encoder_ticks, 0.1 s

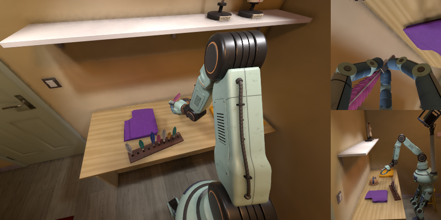R joints 18 33 129 -30 -46 -84, 545 -90 228, 82 10 -56, -15 99 -5, 9, tips 0 -13 146, 10 6 146, -11 6 146. Torso joints 304. Base. Camera 42 179 834, 60 -26 -76, -40 -92 0
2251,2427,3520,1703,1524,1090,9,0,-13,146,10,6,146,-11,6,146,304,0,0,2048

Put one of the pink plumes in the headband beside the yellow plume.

2334,2489,3437,1560,1510,1188,0,-1,-5,142,7,4,145,-3,-4,140,304,0,0,2048
